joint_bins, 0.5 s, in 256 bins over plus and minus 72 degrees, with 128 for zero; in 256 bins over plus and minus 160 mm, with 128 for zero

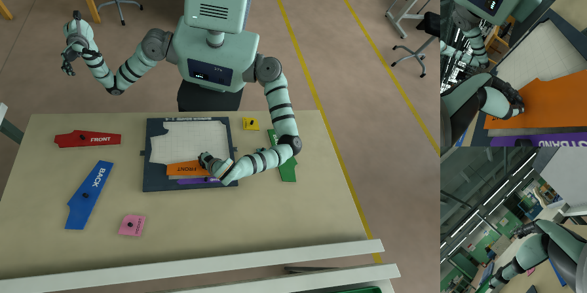R joints 29 39 66 137 -118 99 -121, 373 -351 1166, 39 91 10, 92 -40 3, 81, tips 13 -10 103, 18 89 104, 3 89 105. L joints 73 45 -48 91 -101 104 67, 478 73 853, 3 -15 -99, 70 71 -8, 6, tips 13 -30 105, 19 -47 105, 5 -50 105. Torso joints 155. Base. Camera 833 121 1692, -48 -1 -88, -22 97 11

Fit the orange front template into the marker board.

128 128 128 128 128 128 128 255 128 128 128 128 128 128 128 128 128 128 130 128 126 129 129 125 0 128 128 128 128 128 128 128 128 128 128 128 128 128
